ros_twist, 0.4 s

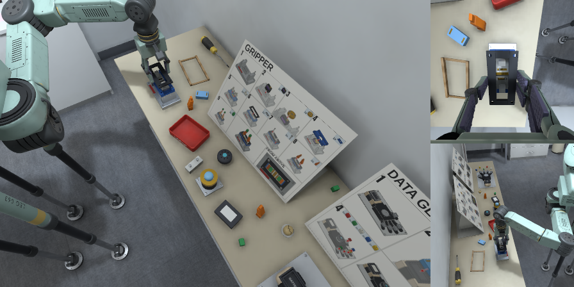R 554 243 115, 0 0 -100, -96 -29 0, 55. Base. Camera 593 -457 784, 12 48 -87, 97 -23 0

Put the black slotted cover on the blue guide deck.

twist: {linear: {x: 0.000, y: -0.004, z: -0.032}, angular: {x: 0.00, y: 0.00, z: 0.00}}
gripper: {position: 0.043}
cmd_vel: {linear: {x: 0.000, y: 0.000}, angular: {z: 0.000}}
